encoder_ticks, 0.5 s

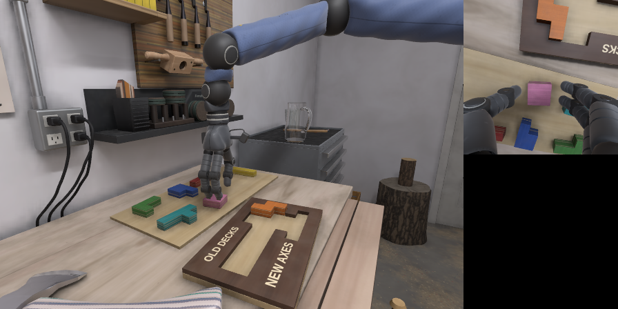R joints 107 23 -116 94 -70 16 63, 811 -82 68, -3 1 -100, -12 99 1, 73, tips 0 -48 176, 15 47 178, -15 47 178. Torso joints 723. Camera 456 491 329, 47 -85 -24, -88 -48 -2
3265,2308,725,3113,1256,2225,2760,73,0,-48,176,15,47,178,-15,47,178,723

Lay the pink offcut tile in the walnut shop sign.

3257,2295,719,3078,1262,2226,2734,74,0,-49,176,15,47,178,-15,47,178,725
